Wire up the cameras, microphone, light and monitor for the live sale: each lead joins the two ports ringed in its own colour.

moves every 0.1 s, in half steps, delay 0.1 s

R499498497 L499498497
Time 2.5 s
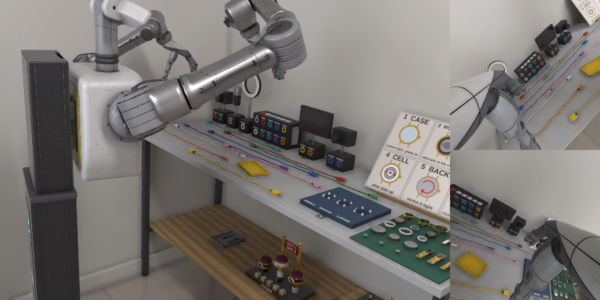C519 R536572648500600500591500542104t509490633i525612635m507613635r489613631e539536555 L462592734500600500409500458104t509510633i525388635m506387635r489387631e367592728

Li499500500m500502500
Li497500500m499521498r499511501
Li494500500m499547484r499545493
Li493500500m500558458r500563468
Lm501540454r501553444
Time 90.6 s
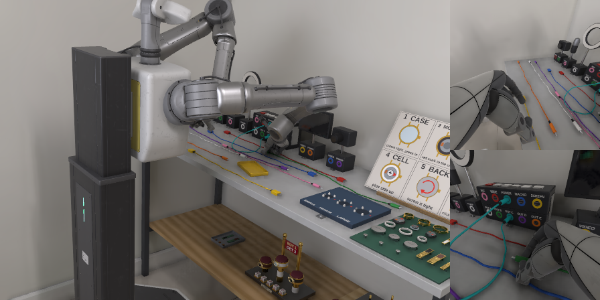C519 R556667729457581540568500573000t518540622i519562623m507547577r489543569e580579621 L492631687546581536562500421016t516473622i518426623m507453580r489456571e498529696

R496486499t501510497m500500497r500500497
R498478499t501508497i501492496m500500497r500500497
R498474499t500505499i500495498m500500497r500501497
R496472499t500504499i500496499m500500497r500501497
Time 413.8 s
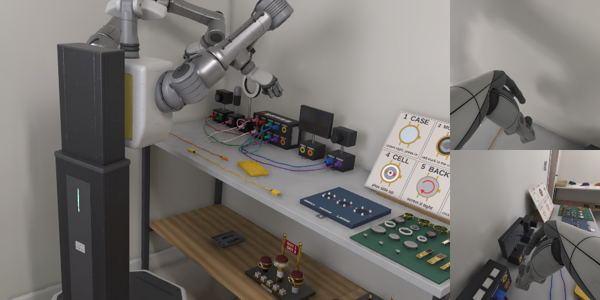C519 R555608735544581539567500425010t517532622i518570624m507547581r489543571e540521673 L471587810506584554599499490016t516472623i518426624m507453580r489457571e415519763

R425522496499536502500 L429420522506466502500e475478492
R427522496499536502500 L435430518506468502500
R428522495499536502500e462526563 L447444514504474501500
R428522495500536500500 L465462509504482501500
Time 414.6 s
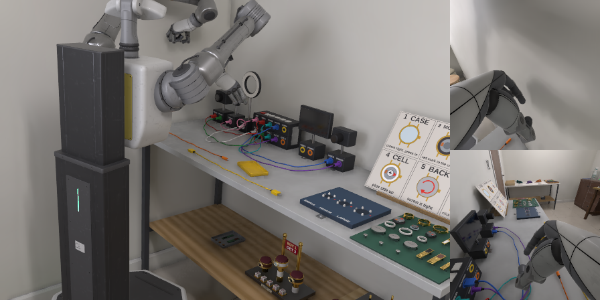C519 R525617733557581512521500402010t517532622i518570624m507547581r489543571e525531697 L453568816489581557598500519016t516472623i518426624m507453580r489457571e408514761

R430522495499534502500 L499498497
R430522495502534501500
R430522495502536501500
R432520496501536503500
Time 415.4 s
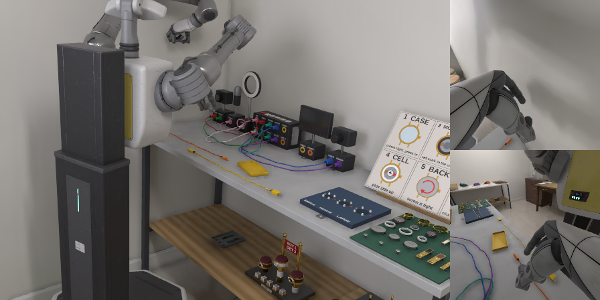C519 R497626731556581484473500404010t517532622i518570624m507547581r489543571e516544709 L453568816489581557598500519016t516472623i518426624m507453580r489457571e408514761

R486504497
hold
hold
hold
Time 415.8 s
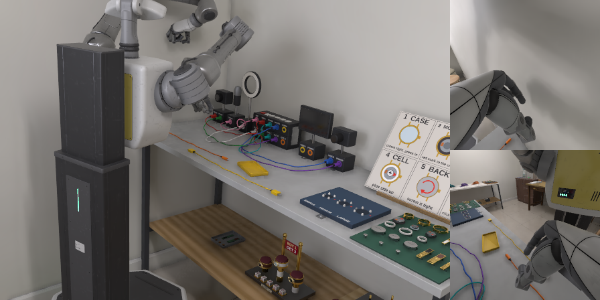C519 R494627731555581481468500405010t517532622i518570624m507547581r489543571e515545710 L453568816489581557598500519016t516472623i518426624m507453580r489457571e408514761

hold
R502500494 L501498496
L502498494
R504498495
hold
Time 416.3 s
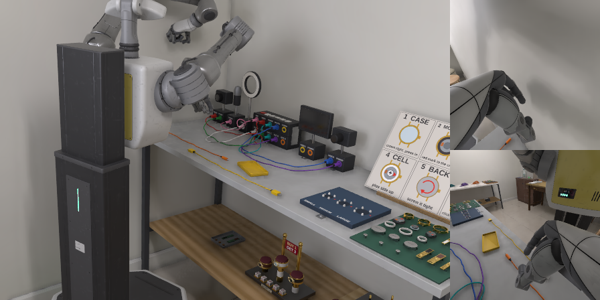C519 R494627731555581481468500405010t517532622i518570624m507547581r489543571e516544710 L453568816489581557598500519016t516472623i518426624m507453580r489457571e408514761

hold
hold
B500499497
B499495486
R501500496 B498490469
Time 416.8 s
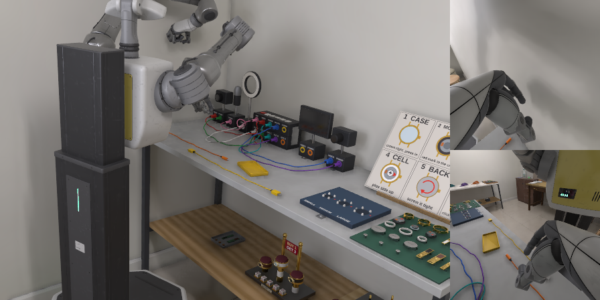C519 R495627730555581481467500405010t517532622i518570624m507547581r489543571e517544708 L454568816490582557598500518016t516472623i518426624m507453580r489457571e410514760

B496484452
L510494489 B495480440
B495478435
B495479437
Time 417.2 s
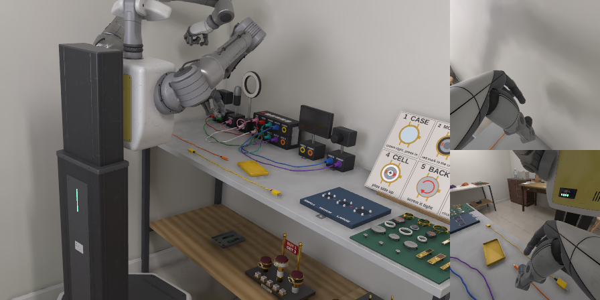C519 R515627709551581472452500412010t517532622i518570624m507547581r489543571e532544684 L490568800499581558600500501016t516472623i518426624m507453580r489457571e435514754

B495482446
B497487460
B499493478
hold
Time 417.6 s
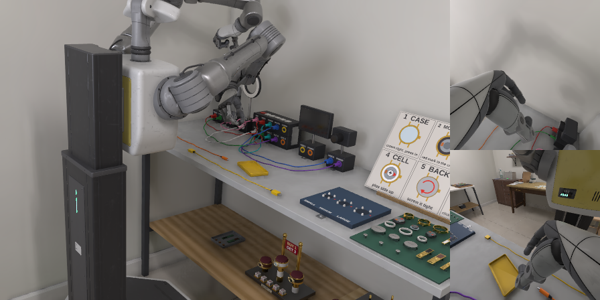C519 R526627692547582467442500419010t517532622i518570624m507547581r489543571e540544666 L511568785506581558599500490016t516472623i518426624m507453580r489457571e452514746

hold
hold
hold
hold
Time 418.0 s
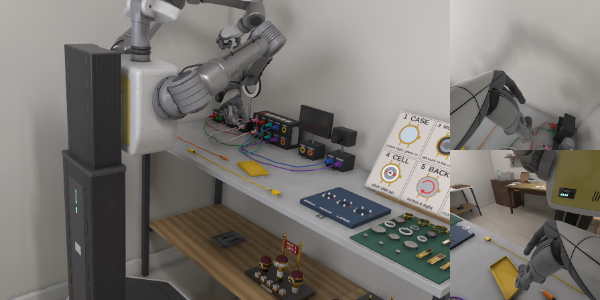C519 R525627693547581466441500419010t517532622i518570624m507547581r489543571e540544666 L511568786506582558599500489016t516472623i518426624m507453580r489457571e452514747

hold
L499498497
hold
hold
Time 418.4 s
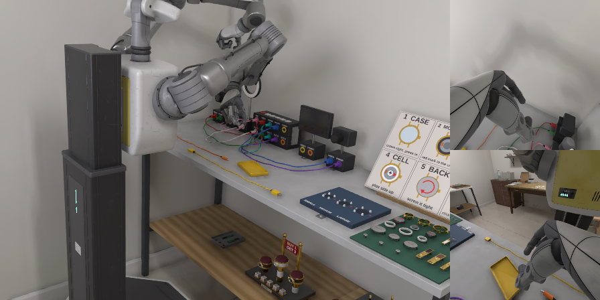C519 R526627693547581466441500419010t517532622i518570624m507547581r489543571e540544666 L511568786506581558599500489016t516472623i518426624m507453580r489457571e452514747

hold
R487516508500504500500
R472536520500510500500
R460554531500514500500
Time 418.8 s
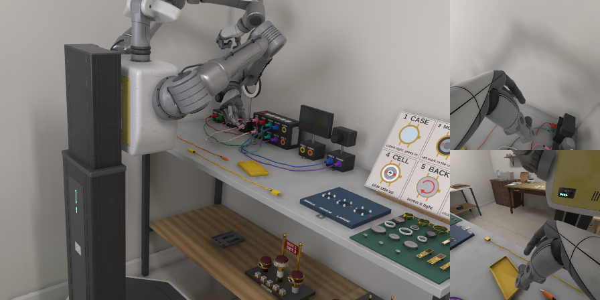C519 R524630694546581465440500420010t517532622i518570624m507547581r489543571e538548669 L511568786506581558599500489016t516472623i518426624m507453580r489457571e452514747

R456562536500516500500
R453566539502516501500
R451568538502516501500
R452566536503516499500
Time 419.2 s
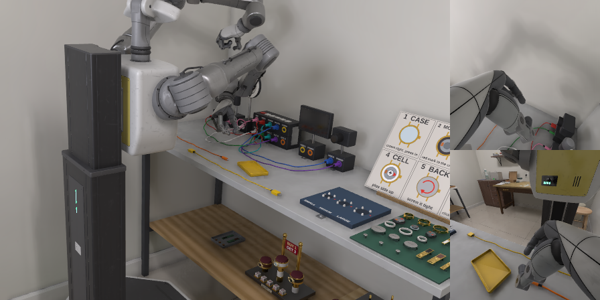C519 R514643702542581459431499428010t517532622i518570624m507547581r489543571e533562678 L511568786506581558599500489016t516472623i518426624m507453580r489457571e452514747

R452562535502516501500
R463552530502512501500
R472538520502510501500
R484520509
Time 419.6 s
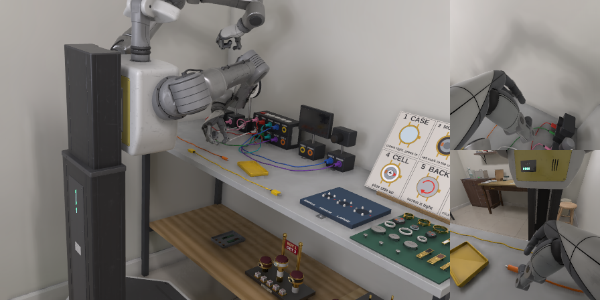C519 R505656710537581454423499436010t517532622i518570624m507547581r489543571e527575683 L511568786506582558599500489016t516472623i518426624m507453580r489457571e452514747

hold
hold
hold
R515510482502502501500
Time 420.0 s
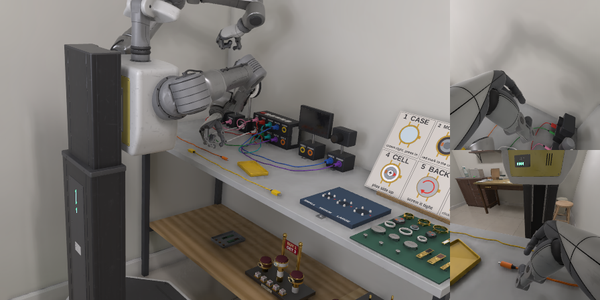C519 R504657710537581455423500437010t517532622i518570624m507547581r489543571e527575683 L511568786506581558599500489016t516472623i518426624m507453580r489457571e452514747

R528520467
R535528459500504500500
R529530463
R517532476
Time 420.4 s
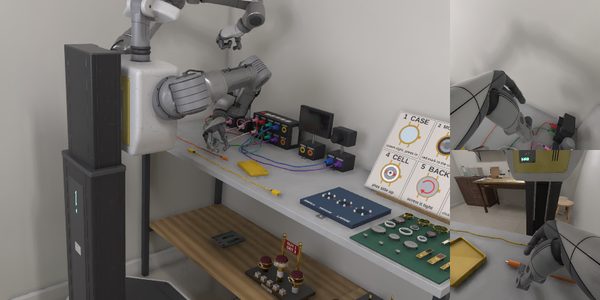C519 R510662704536581454421500438010t517532622i518570624m507547581r489543571e534577679 L511568786506581558599500489016t516472623i518426624m507453580r489457571e452514747

R508530490
R501518498
hold
R499504497
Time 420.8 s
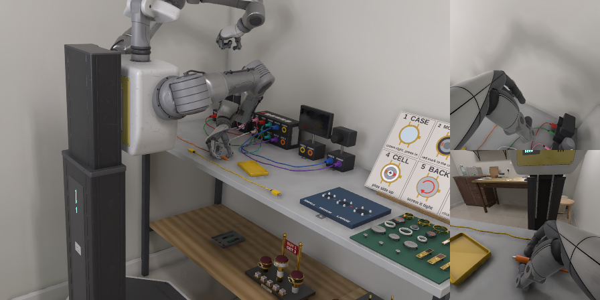C519 R511666703536581454421500438009t517532622i518570623m507547581r489543571e534579679 L511568786506581558599500489016t516472623i518426624m507453580r489457571e452514747

hold
Rt500500501i500499501
Rt500504501i500496501
hold
Rt501504500i500495500
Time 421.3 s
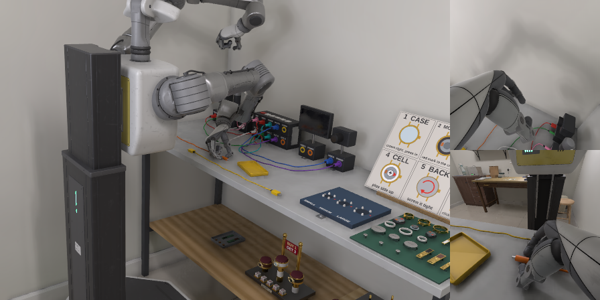C519 R511666703536581454421500438004t517536622i519566624m507547581r489543571e534579679 L511568786506581558599500489016t516472623i518426624m507453580r489457571e452514747

Rt501504500i500495500
Rt500504500i500495500
Ri500496501
Rt500501500i500499499
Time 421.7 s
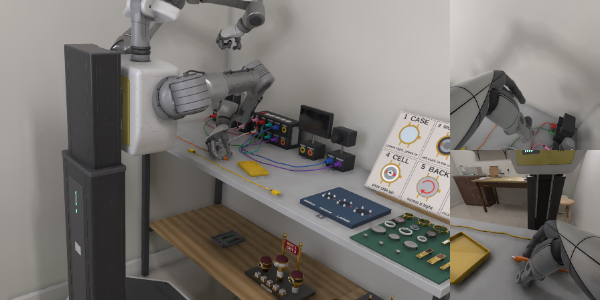C519 R511666703536581454421500438000t518538622i519562624m507547580r489543571e534580679 L511568786506581558599500489016t516472623i518426624m507453580r489457571e452514747

Rt500505498i501495497m500500497r500500498
Rt501509497i502492496r500500497
R499500496t501509497i502491496m500500496r500500497
R499494496t500509498m500500496r500500497
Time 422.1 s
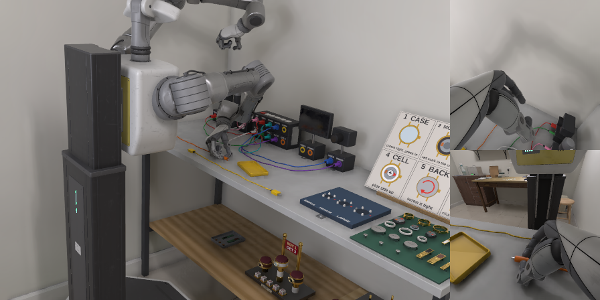C519 R511667703536581454421500438000t518539621i520561623m507547577r489543569e534580679 L511568786506581558599500489016t516472623i518426624m507453580r489457571e452514747

R499486496t501509498r500500497
R499480497t500507498i500493497m500500497r500500497
R499476497t500504499i500496498m500500497r500501497e497484501
R499472497t500503499i500497499m500500497r500501497
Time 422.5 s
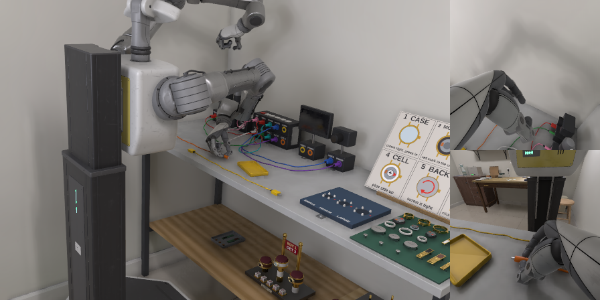C519 R511663702536581454421500438000t518539622i519562623m507547572r489544564e534577679 L511568786506581558599500489016t516472623i518426624m507453580r489457571e452514747

R501470498t500503499m500500497r500501497
R499480497t500503499m500501498r500501498
Rt500504499i501495498m500501498r500501499
hold
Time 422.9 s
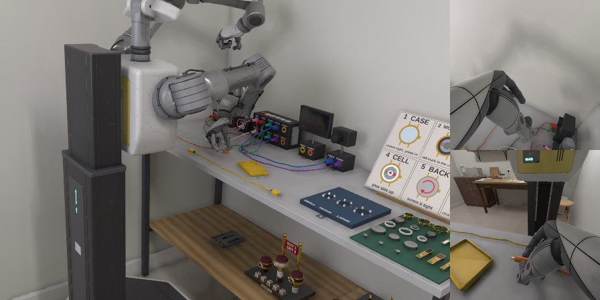C519 R511659702536582454421500438000t518539622i519562624m507548570r489545562e535573678 L511568786506581558599500489016t516472623i518426624m507453580r489457571e452514747

hold
R520480496502498501500t501508497i502491496m500500501
R541460497502496501500t501514495i502486493
R560444497502492501500t502517493i503484491m500501500
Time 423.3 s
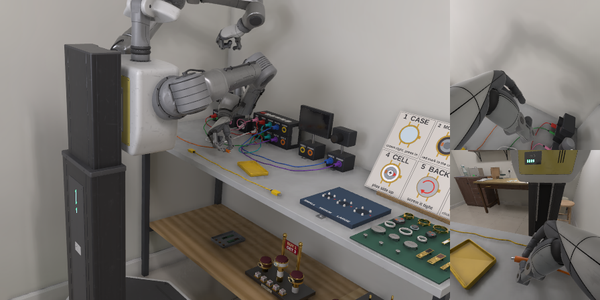C519 R517654703536582456423500437000t518539622i519560623m507548570r489545562e537570677 L511568786506581558599500489016t516472623i518426624m507453580r489457571e452514747

R568440498504488501500t502518492i504483490m500501499r500501499
R572444499503482503500t501516493i503485491m500501498
R571454497501474503500t501516493r500501499
R560472497502468501500t502520491i503482489
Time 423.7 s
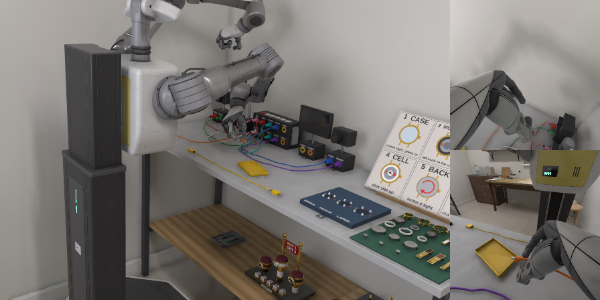C519 R530645703539584462431500428000t518540622i523560623m507549568r489546561e540562672 L511568786506581558599500489016t516472623i518426624m507453580r489457571e452514747

R549488498502464501500t503523489i501479487
R544496496500464500500t503527486i501476484
R542498495500464500500t504530484i505473481
R539498496501464503500t505533481i507471478
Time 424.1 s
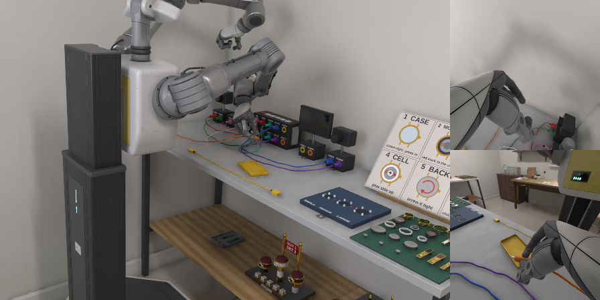C519 R541643703547585474452500412000t518540622i520560623m507549568r489547561e540558671 L511568786506581558599500489016t516472623i518426624m507453580r489457571e452514747

R541498497501462503500t505534479i507470476
R542498495501462503500t505534479
R542498495501464503500t505534480r500500499e501480492
R542498495501466503500t505534480
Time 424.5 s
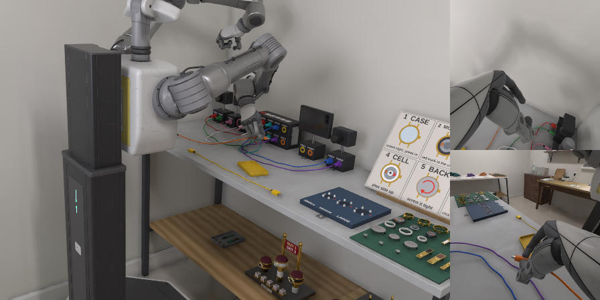C519 R550643703550586488477500403000t518540622i519560623m507549568r489547561e541553669 L511568786506581558599500489016t516472623i518426624m507453580r489457571e452514747

R541496497500464500500t505534479
R541496497500464500500t505534479
R542498495499464502500t505534479
R542498495501464503500t505534479
